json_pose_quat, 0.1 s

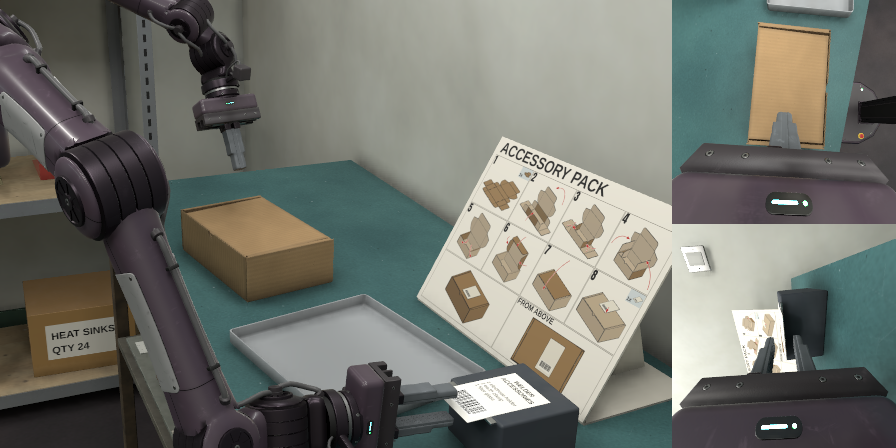R 463 -642 77, 98 -17 -9, -9 1 -100, 26. L 573 85 170, -1 -47 -88, -100 2 0, 0. Base. Camera -169 -1370 660, 51 78 -35, 84 -54 1
{"right": {"position": [0.463, -0.642, 0.077], "rotation": [0.433, -0.474, 0.565, -0.518], "gripper": 0.026}, "left": {"position": [0.573, 0.085, 0.170], "rotation": [0.173, 0.678, -0.694, 0.170], "gripper": 0.000}, "base": [0.000, 0.000, 0.000]}

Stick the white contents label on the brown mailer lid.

{"right": {"position": [0.475, -0.644, 0.077], "rotation": [0.432, -0.474, 0.567, -0.517]}, "left": {"position": [0.572, 0.085, 0.170], "rotation": [0.173, 0.679, -0.694, 0.169]}}
